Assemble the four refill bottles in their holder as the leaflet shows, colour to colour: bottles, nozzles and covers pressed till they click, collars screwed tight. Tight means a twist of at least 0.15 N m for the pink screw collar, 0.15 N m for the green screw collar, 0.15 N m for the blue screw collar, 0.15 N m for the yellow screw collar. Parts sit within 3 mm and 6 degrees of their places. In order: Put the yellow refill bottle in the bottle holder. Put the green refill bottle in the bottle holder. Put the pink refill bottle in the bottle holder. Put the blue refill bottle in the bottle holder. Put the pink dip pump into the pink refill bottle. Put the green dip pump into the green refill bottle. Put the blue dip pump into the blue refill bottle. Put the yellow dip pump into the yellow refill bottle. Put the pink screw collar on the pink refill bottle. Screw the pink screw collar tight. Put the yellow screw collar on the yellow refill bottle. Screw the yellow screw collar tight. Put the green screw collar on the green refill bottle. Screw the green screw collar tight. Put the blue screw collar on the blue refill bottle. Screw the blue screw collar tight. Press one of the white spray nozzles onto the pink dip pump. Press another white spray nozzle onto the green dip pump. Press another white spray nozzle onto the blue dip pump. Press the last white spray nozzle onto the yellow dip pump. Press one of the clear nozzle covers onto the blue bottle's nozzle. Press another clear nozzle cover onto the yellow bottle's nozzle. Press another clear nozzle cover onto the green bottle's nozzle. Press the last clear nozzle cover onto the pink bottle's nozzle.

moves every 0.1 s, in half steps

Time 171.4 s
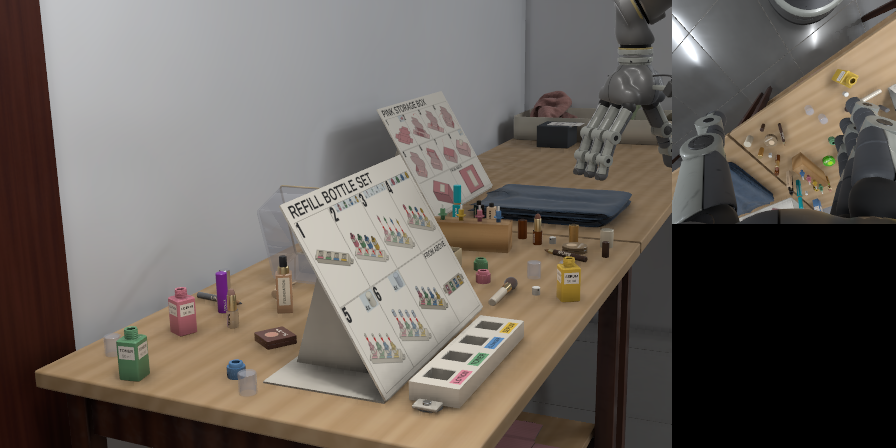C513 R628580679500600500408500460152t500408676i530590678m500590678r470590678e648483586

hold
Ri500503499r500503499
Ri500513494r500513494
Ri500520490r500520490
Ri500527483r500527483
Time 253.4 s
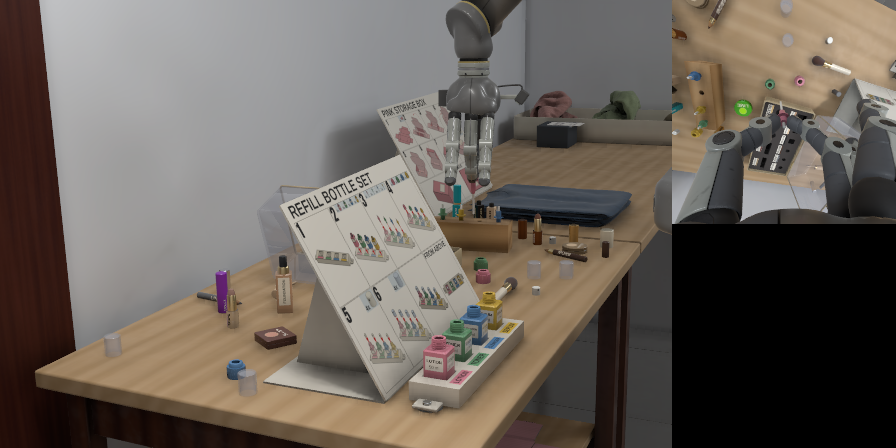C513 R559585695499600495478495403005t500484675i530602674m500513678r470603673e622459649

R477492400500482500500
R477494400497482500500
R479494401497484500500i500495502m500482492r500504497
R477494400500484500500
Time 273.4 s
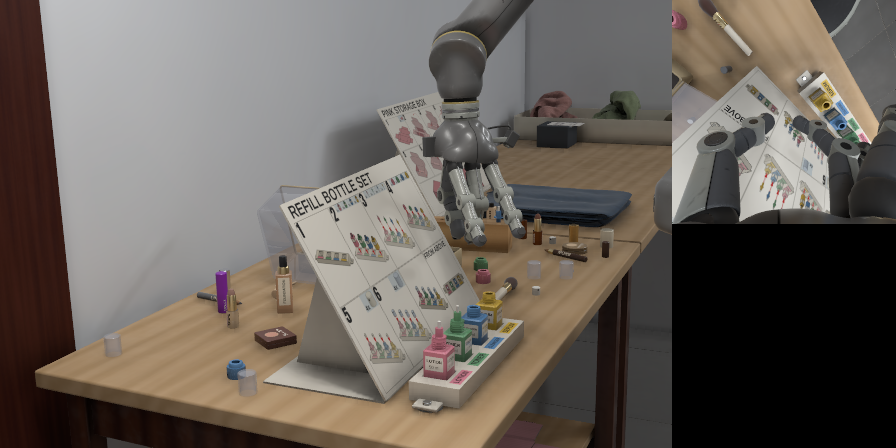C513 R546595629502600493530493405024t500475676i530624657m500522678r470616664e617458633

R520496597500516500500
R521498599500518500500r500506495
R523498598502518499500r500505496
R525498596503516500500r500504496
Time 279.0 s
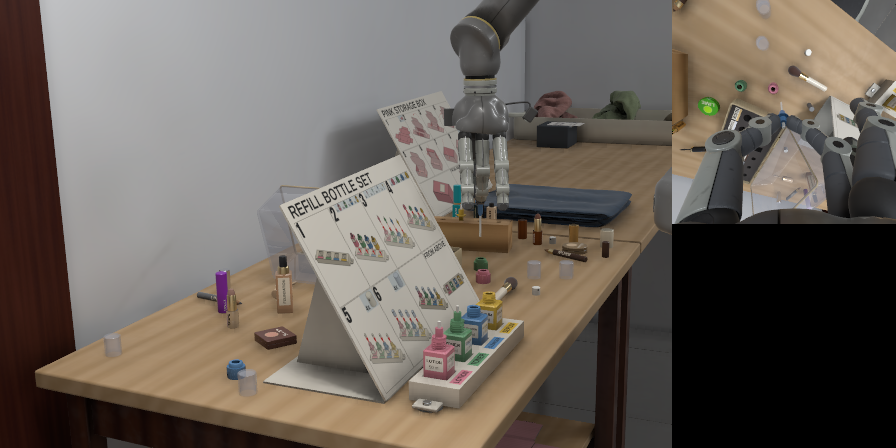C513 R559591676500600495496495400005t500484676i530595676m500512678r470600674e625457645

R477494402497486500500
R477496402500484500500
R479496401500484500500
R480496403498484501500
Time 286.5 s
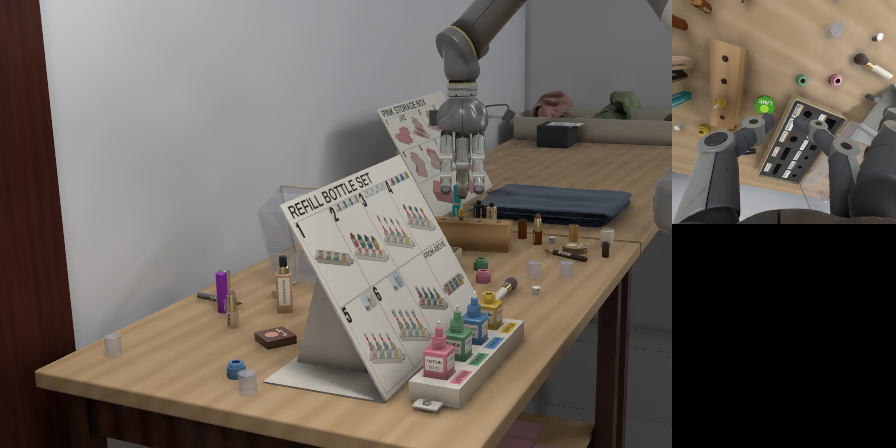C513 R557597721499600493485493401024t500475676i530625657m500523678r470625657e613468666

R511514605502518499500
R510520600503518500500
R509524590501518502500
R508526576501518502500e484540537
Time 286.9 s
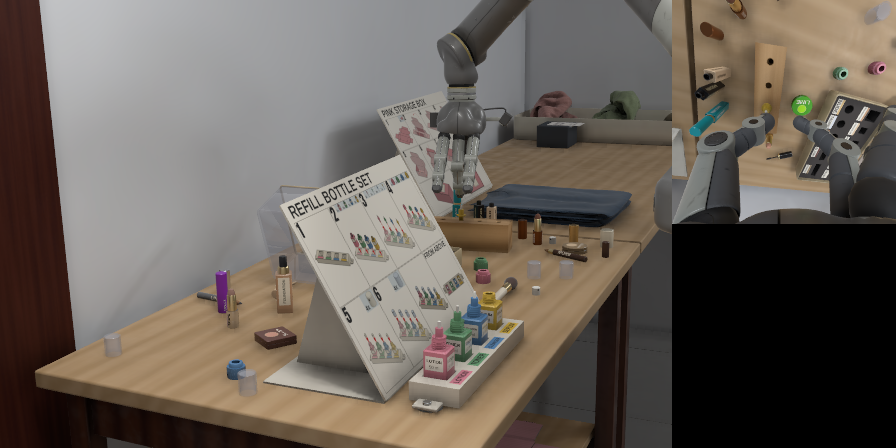C513 R560601742499600493471493404024t500475676i530625657m500523678r470625657e610478678

R504526549503514500500e485528523
R501520520503510500500e492516512
R501510507
hold
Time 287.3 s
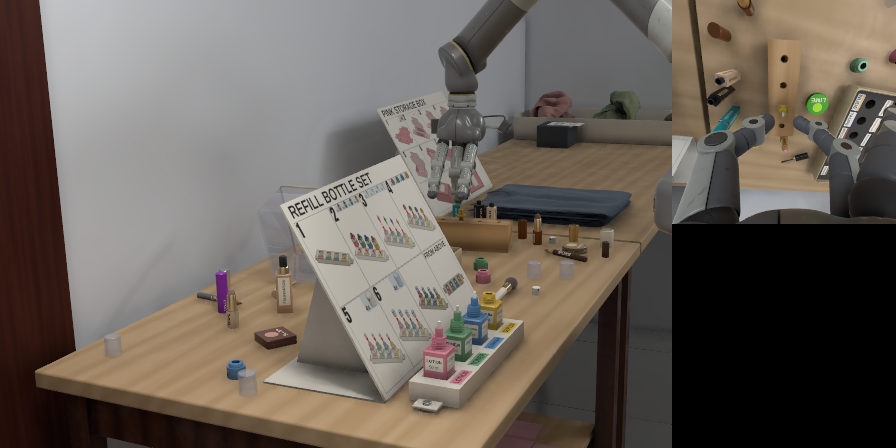C513 R560605748498600494465494406024t500475676i530625657m500523678r470625657e608483682

hold
hold
R500512497
R500524497m500499500
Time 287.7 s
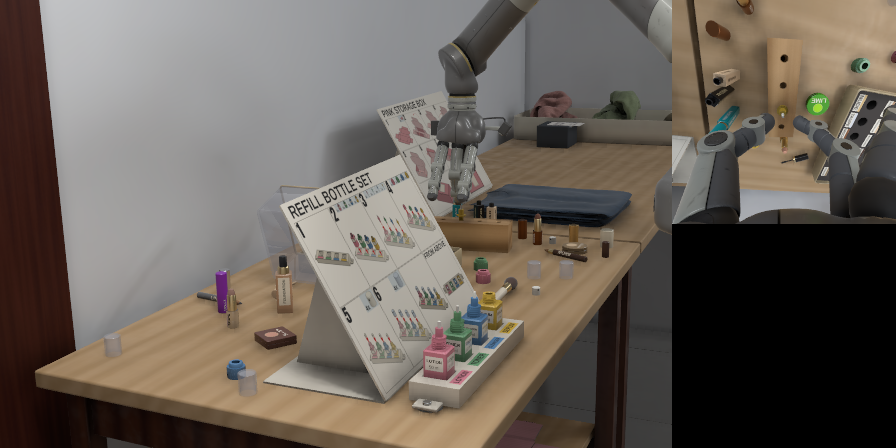C513 R560607747498600495465494406024t500475676i530625657m500523678r470625657e607483682

R500530500t500503499i500498501m500495498r500498501
R500530500t500503500i500499500m500497500r500501500
R502522499t500504500i500501499m500496500
R500512500t500504501i500502499m500497501r500501499
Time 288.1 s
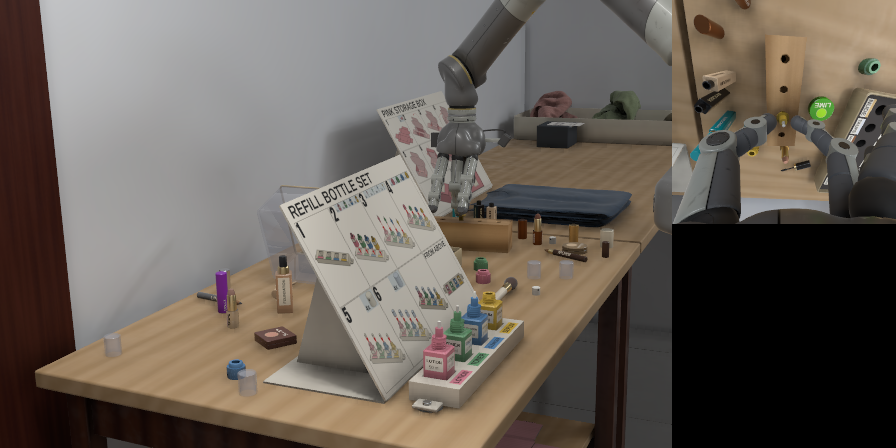C513 R560612747498600495465494406017t500478676i530625657m500519678r470625656e606486684

R500506500t500504500m500496500
R500504500t500505500m500495500
Rt500505500m500495500
Rt500505500m500495500
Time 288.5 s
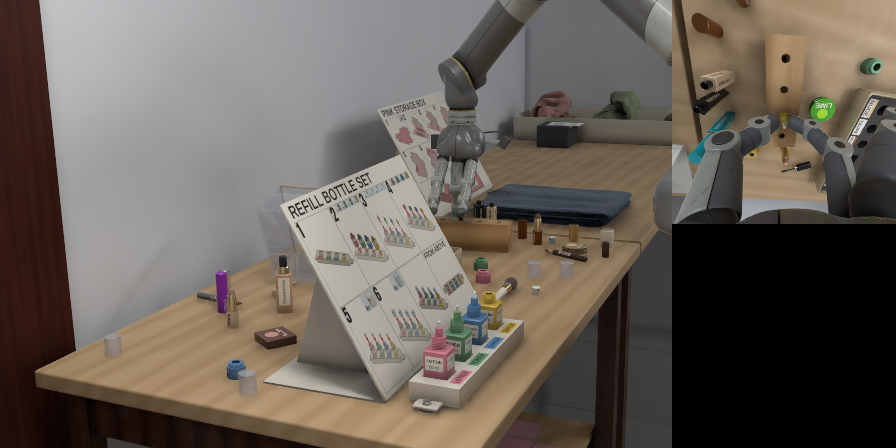C513 R560613747498600495465494406009t500483676i530625657m500515678r470624657e606486684

Rt500501499m500497499
Rt500505498i500497503m500491496r500498503
R500496500t500509496i500493506m500484493r500495505
R502476499t500511495i500491508m500484492r500493506
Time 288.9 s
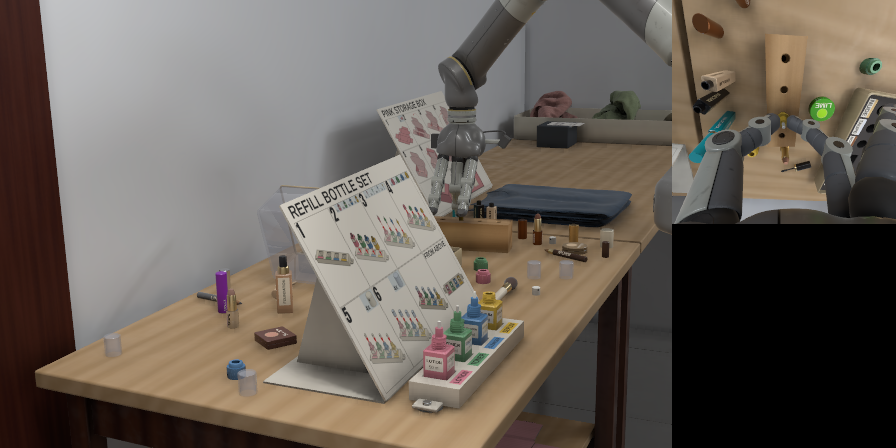C513 R560612747498600495465494406006t500483676i530620661m500513678r470621660e606486684

R502452499t500512495i500492506m500483493r500492506
R500432497500498500500i500492506r500492506
R498426491500494500500i500492506r500492506
R492444462500488500500i500492505r500492505
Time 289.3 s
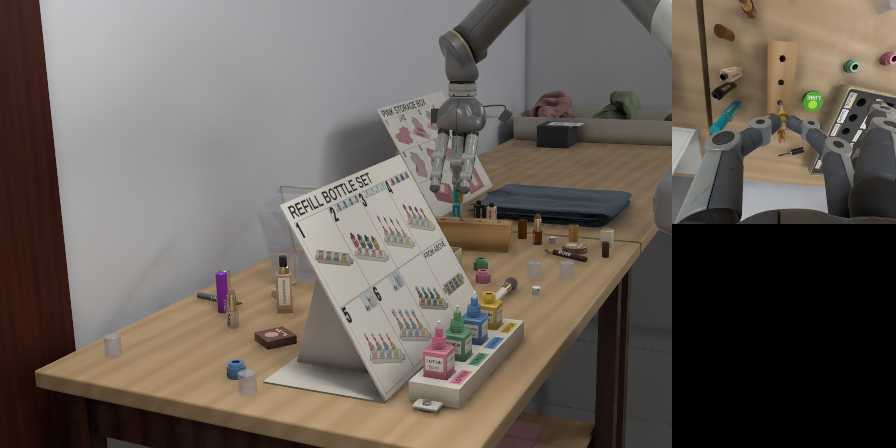C513 R560598745498600495469495405006t500484675i530611668m500513678r470612667e610480680

R488466432499482498500i500494504r500492505
R485480412499480498500r500492505
R484486405500482500500i500495503r500492505
R487488402500482500500t500511496i500496502r500492504
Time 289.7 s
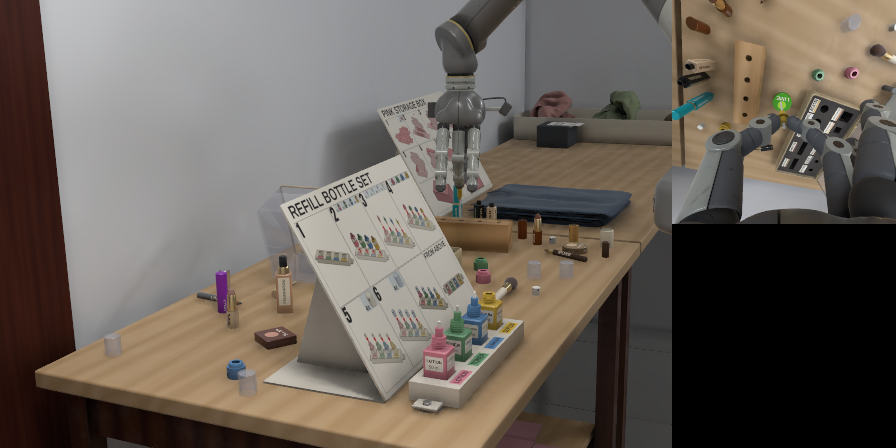C513 R557594725499600495483495402006t500484675i530604672m500513678r470602673e613471670

R486490401499482498500e508470447
R487492402499484498500i500498501r500496502e507472448
R489492401499484498500i500497501r500496502
R490492400497484500500
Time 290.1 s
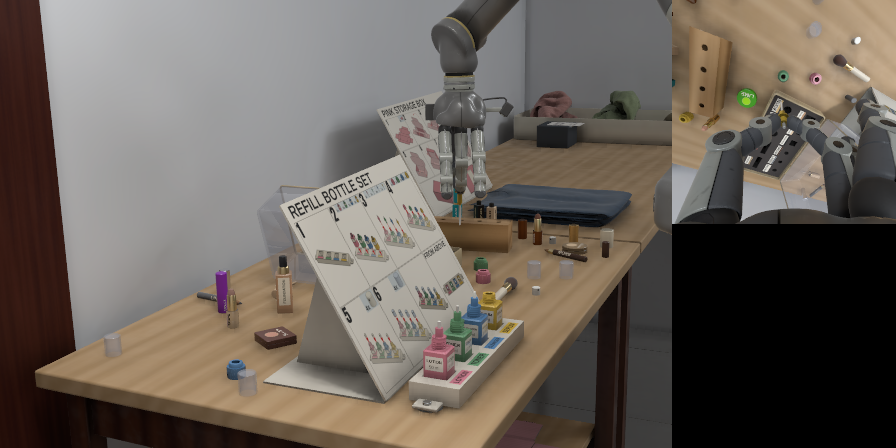C513 R554592703500600495496495400006t500484675i530600674m500513678r470596676e615464658

R491492401498486501500i500497501
R491494401500486500500i500496502r500499500
R493494400499484498500
R493494400499484498500
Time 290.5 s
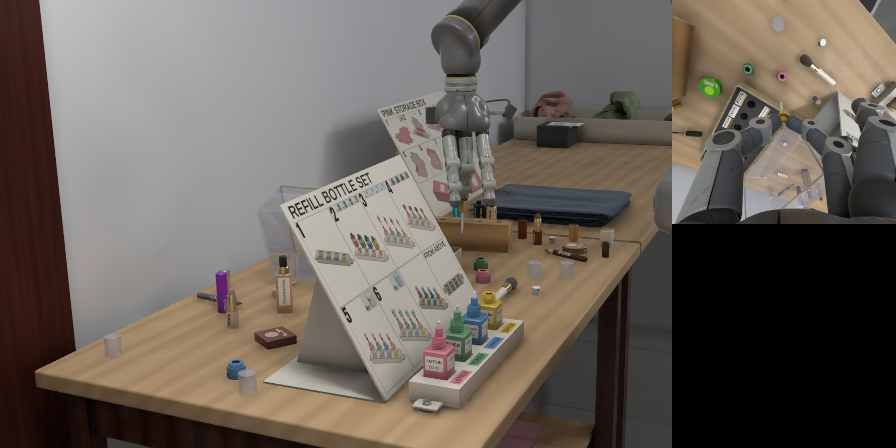C513 R552590681500600495508495400006t500484675i530596676m500513678r470594676e619459649

R494496401499484498500
R496496400497486500500
R496496400498486501500
R497496402500484500500
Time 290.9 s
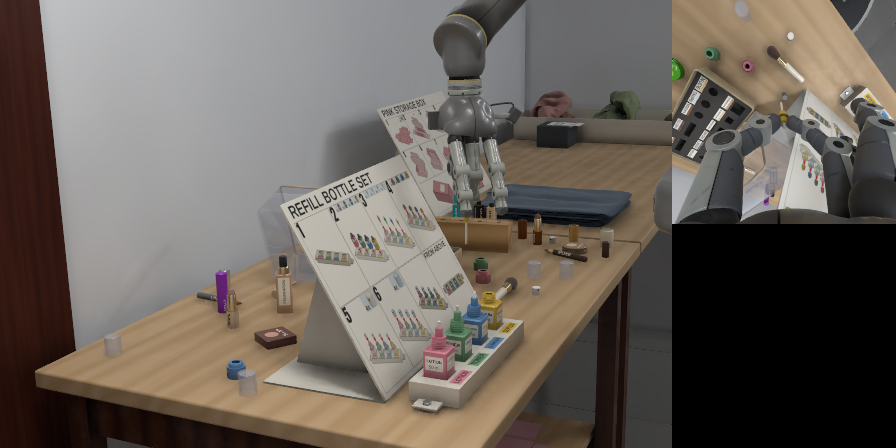C513 R551589658501600495519495402006t500484675i530596676m500513678r470594676e622457641

R497496399499484498500
R499500400499484498500
R500500402498484501500
R503500399498484501500
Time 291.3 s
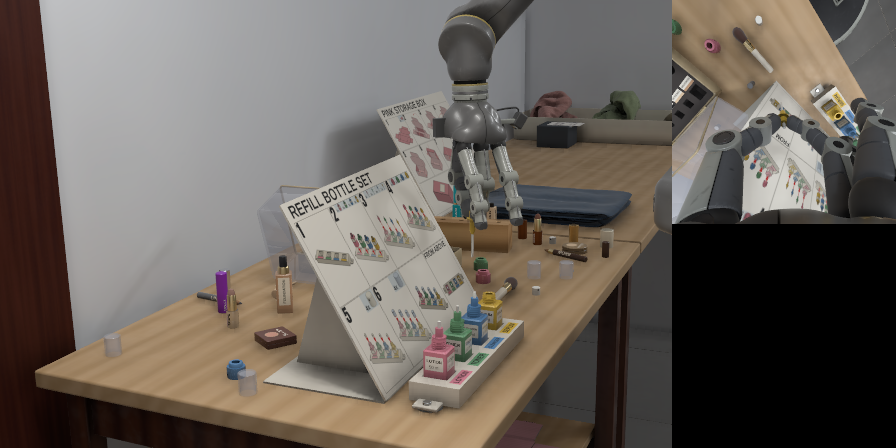C513 R551589636501600495531495405006t500484675i530596676m500513678r470594676e624455635

R503500399499484498500
R501500401499482498500
R503502402498482501500
R505506408498482501500
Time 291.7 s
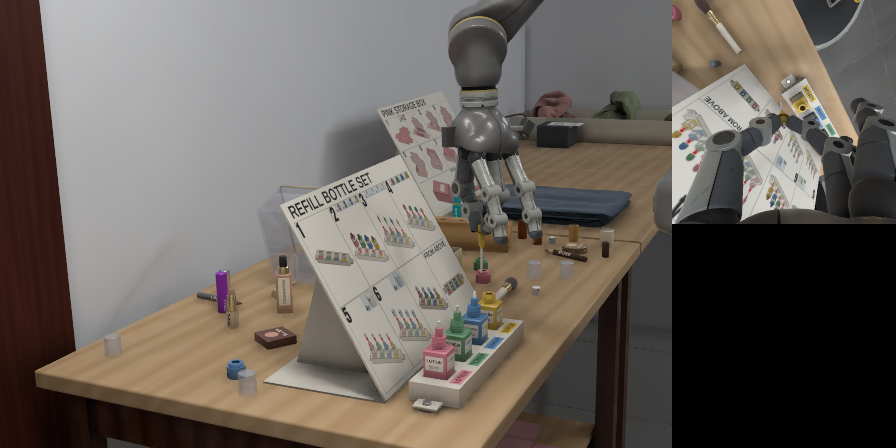C513 R552590613502600496544495410006t500484675i530596676m500513678r470594676e624455630

R505508421499482498500
R503510446499484498500
R502510470498488501500
R501504489498494501500
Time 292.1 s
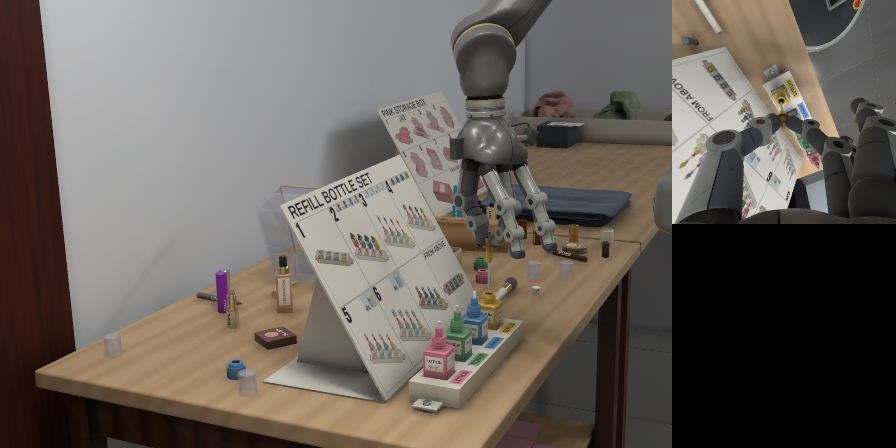C513 R552592603503600496553495416006t500484675i530596676m500513678r470594676e620456628

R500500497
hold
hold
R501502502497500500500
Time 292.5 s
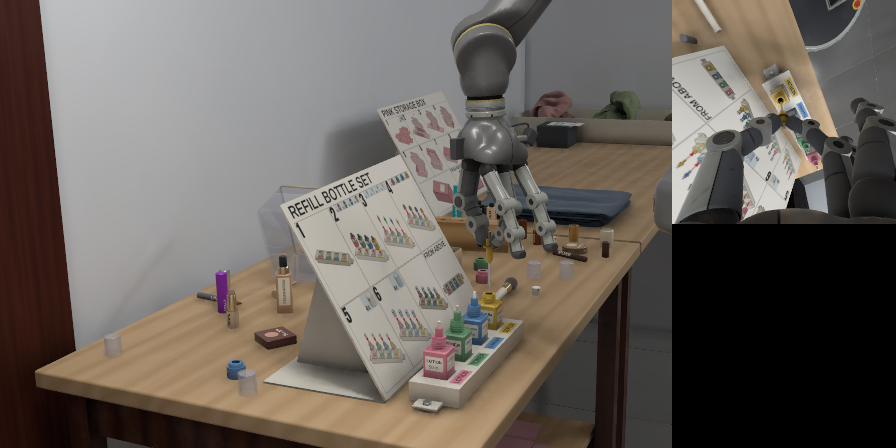C513 R552592603503600495553494416006t500484675i530596676m500513678r470594676e620456628

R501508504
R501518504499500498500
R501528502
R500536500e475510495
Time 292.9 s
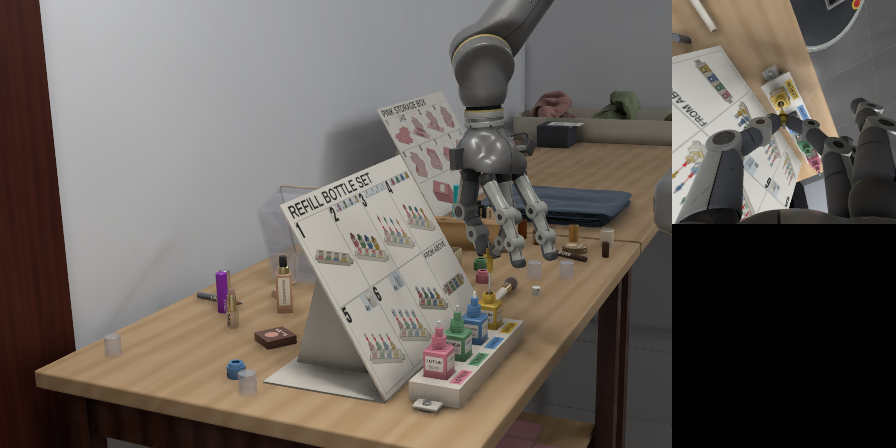C513 R552596603504600494553493416006t500484675i530596676m500513678r470594676e617457628

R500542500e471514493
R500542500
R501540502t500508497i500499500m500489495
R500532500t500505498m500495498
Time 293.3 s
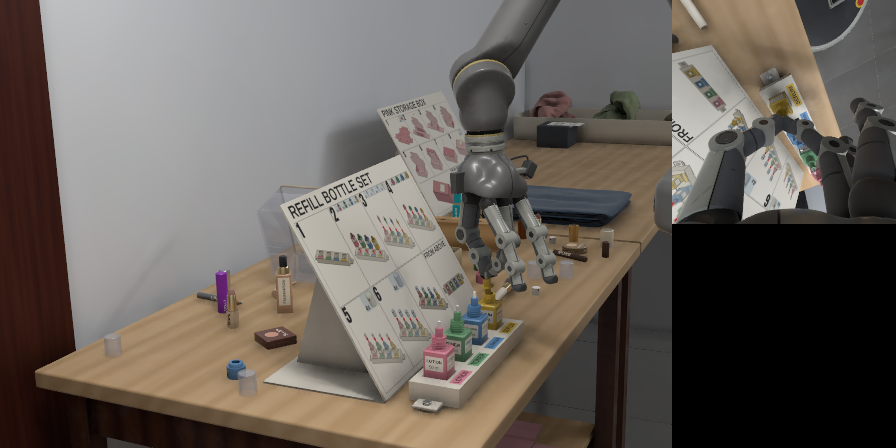C513 R553605604504600494553493416000t500489674i530595676m500504674r470594676e611461628

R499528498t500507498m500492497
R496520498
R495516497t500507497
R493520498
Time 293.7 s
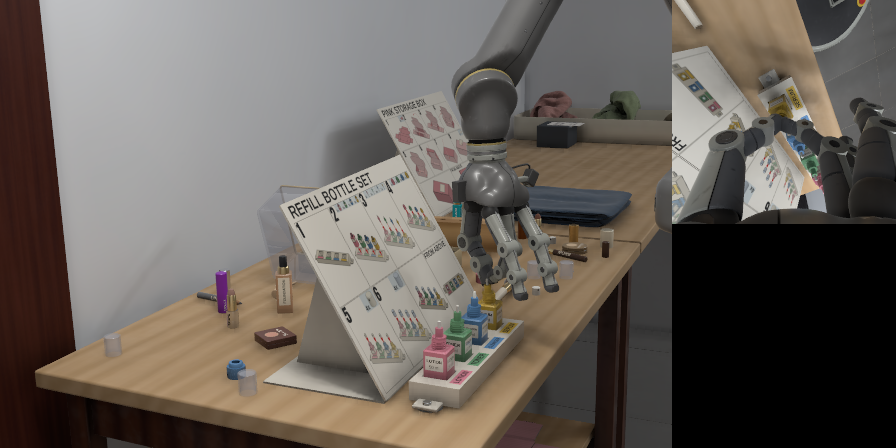C513 R554608604504600494553493416000t500488675i530594676m500502672r470594676e609462628

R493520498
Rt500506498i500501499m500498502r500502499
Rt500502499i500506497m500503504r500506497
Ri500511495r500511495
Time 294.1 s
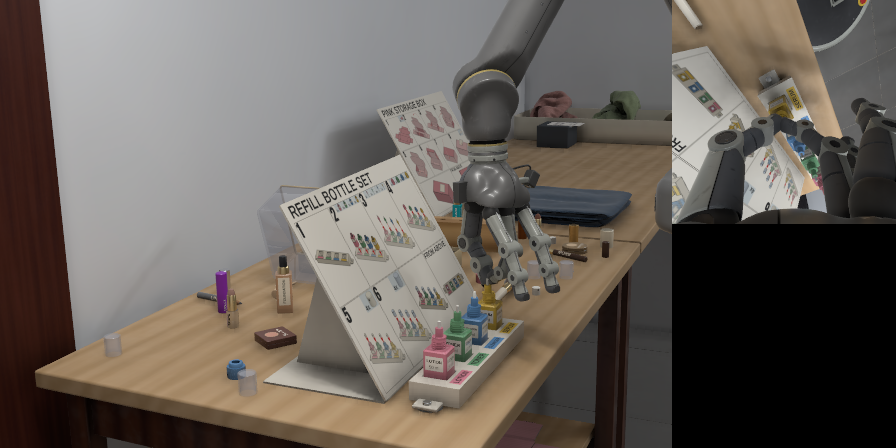C513 R554608604504600494553493416000t500487675i530598675m500502671r470598675e609462627

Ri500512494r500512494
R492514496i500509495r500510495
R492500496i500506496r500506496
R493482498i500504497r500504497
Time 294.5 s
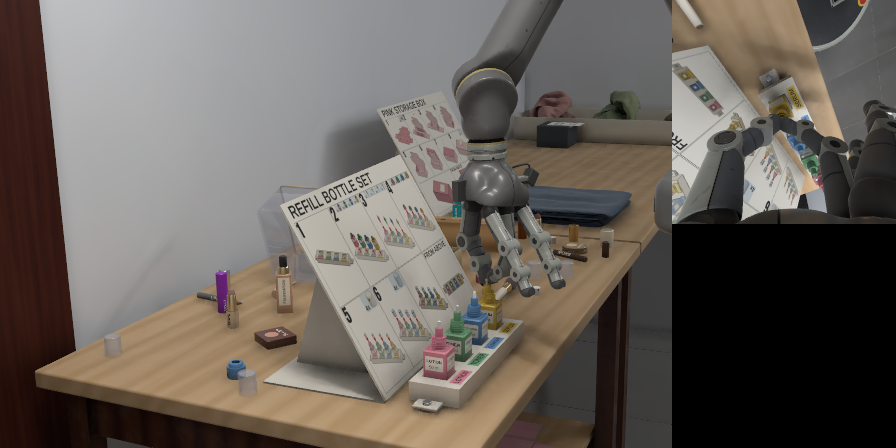C513 R553607604504600494553493416000t500487675i530609669m500504674r470609669e609462628

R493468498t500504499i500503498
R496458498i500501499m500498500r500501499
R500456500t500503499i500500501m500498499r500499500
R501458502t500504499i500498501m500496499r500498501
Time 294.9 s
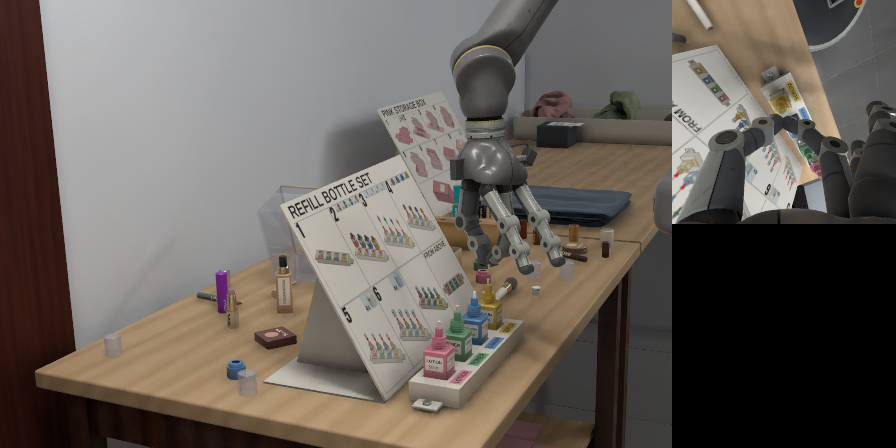C513 R553598603504600494553493416000t500488675i530611668m500507676r470610668e615459628

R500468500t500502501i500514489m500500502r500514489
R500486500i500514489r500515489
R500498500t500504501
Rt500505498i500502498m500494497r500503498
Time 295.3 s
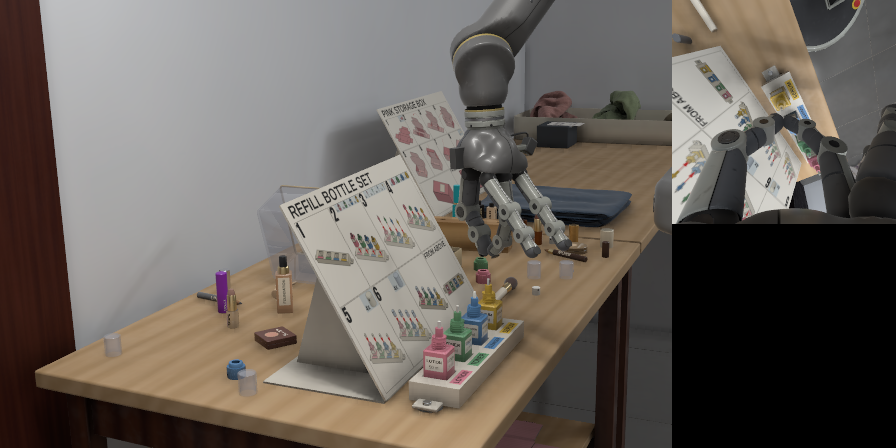C513 R553595603504600494553493416000t500488677i530624658m500508678r470624657e618457628

R500498503500502500500i500498502m500492496r500498502
R497492513500512500500t500496498i500499501m500502498r500498502
R490488532500524500500t500484500i500501499m500516501r500501500
R481490562501536502500t500479500i500502498m500523501r500502498
